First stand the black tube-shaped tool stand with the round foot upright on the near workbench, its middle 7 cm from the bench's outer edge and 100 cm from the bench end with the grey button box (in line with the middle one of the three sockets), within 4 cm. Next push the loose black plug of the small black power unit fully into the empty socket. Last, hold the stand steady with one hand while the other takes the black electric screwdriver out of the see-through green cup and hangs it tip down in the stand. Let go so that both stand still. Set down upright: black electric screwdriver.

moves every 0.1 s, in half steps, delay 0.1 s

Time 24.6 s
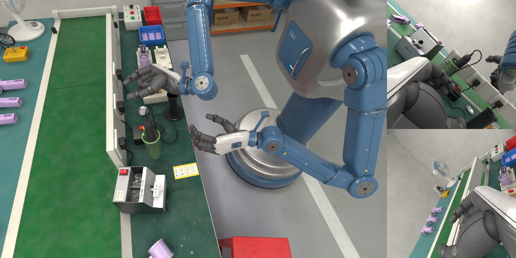C556 R449646392410525464465509593036t521527676i521607678m509562605r486557594l470555585e513592486 L514682382431518570571501570070t521479676i530388678m505388678r482388673l461385655e676718336

R591492480511482476500 L434506581502500499500r500503500l500504500e411548575
R591498473511482476500 L440508575t501491500i500504500m500502500e419540573
R587506464511482476500i500501500 L447510564t500499500i500501500r500501500l500501500e434530567
R580514458510482478500 L451514557t500498500i500502500r500501500l500501500e442522559
R552522456507486481500 L452514551t499502500m500502500
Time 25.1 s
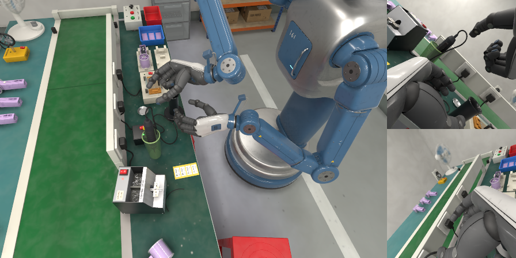C556 R473645385425547454452509587044t521521676i521612678m509562605r486557594l470555585e515583488 L497684403431516571571500570062t522473676i529391678m505390678r482390673l461388655e654730356

R521528460504490487500 L454516547
R498524470 L462514539
R488518482501498498500 L474512528
R491508493 L489504516l500499500
R498502499500498500500 L498500506
